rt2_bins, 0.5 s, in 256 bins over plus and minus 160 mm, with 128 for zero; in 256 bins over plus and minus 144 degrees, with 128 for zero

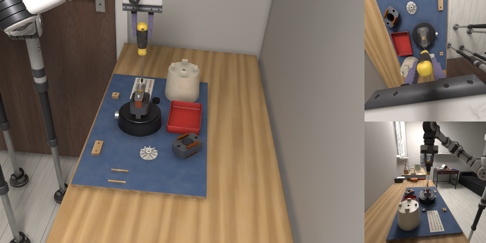R 640 51 325, 0 0 -100, -91 -42 0, 32. Base. Camera 1122 -900 827, -26 75 -61, 92 38 8

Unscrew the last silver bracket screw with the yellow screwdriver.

0 130 130 128 128 128 74 255 128 128 128
